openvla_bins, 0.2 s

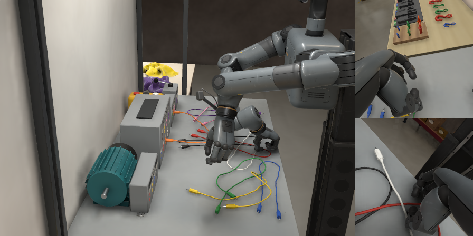R 366 135 1816, -2 85 52, 95 -15 28, 9, tips 18 29 107, 26 64 109, 6 44 75, -13 40 66. L 94 125 1327, -37 81 46, -18 -55 81, 9, tips 17 -28 107, 26 -64 109, 6 -44 75, -13 -40 66. Base. Camera 847, 1 -92 -40

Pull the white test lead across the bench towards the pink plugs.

128 128 128 128 128 128 9 128 130 128 127 126 128 128 128 128 128 128 128 128 128 128 128 128 128 26 128 128 128 128 128 128 128 128 128 128 128 128 128 128 128
